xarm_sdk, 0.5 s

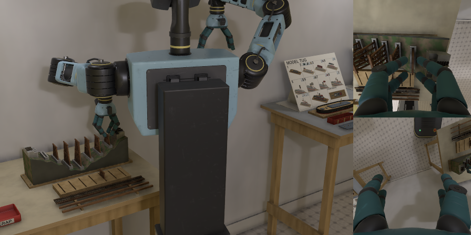R 508 -259 492, 0 0 -100, 0 100 0, 112, tips 19 -66 131, 19 66 131, -19 66 131, -19 -66 131. L 559 197 140, -1 1 -100, 34 -94 -1, 16, tips 18 16 131, 19 -16 131, -19 -16 131, -19 16 131. Base. Camera -1327 329 881, 92 -21 -34, -23 -97 0
right.set_servo_cartesian([508.5, -258.8, 491.6, 179.9, -0.2, -180.0])
right.set_gripper_position(850)
right.move_thumb(18.6, -65.8, 131.2)
right.move_index(18.6, 65.7, 131.2)
right.move_middle(-18.6, 65.7, 131.2)
right.move_ring(-18.6, -65.7, 131.2)
left.set_servo_cartesian([558.9, 196.9, 140.3, -179.2, 0.1, 20.1])
left.set_gripper_position(124)
left.move_thumb(18.3, 16.5, 131.3)
left.move_index(18.6, -16.0, 131.5)
left.move_middle(-18.6, -16.2, 131.3)
left.move_ring(-18.6, 15.7, 130.9)
base.move(0.0, 0.0, 0.0)

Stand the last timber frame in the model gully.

right.set_servo_cartesian([507.4, -258.1, 492.2, 179.9, 0.0, -180.0])
left.set_servo_cartesian([458.5, 220.1, 140.9, -180.1, 0.1, 19.6])
left.set_gripper_position(126)
left.move_thumb(18.2, 16.2, 130.6)
left.move_index(18.6, -15.9, 131.4)
left.move_middle(-18.6, -16.3, 131.2)
left.move_ring(-18.6, 15.9, 131.1)
base.move(0.0, -0.1, 0.0)
